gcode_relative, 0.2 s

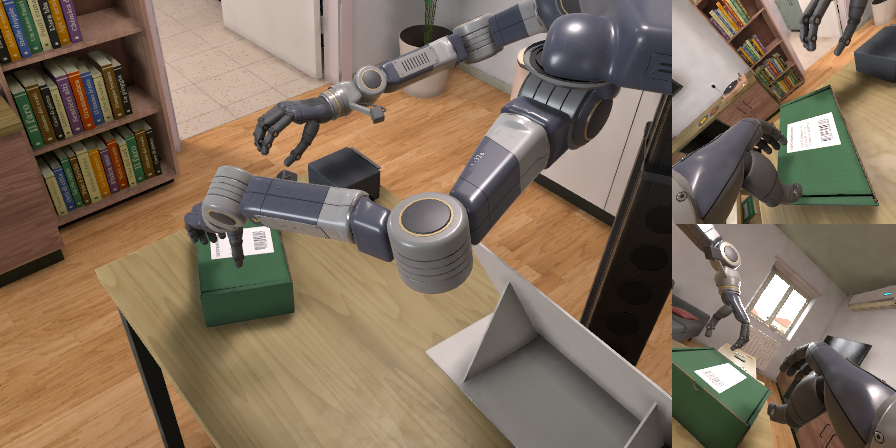R 579 113 178, 36 60 -71, 46 55 70, 50, tips 15 14 124, 21 79 125, 4 80 125, -12 80 122, -28 82 109. L 564 350 141, 0 -6 -100, -81 59 -4, 61, tips 15 -9 124, 21 -84 125, 4 -85 125, -13 -85 121, -27 -87 109. Base. Camera 78 1048 903, 29 -70 -65, -93 -37 -1

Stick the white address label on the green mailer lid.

T1 G91 G1 X0.4 Y0.1 Z-0.2
T2 G91 G1 X-28.5 Y30.4 Z17.6 A0.0 B0.0 C0.0 S61.0
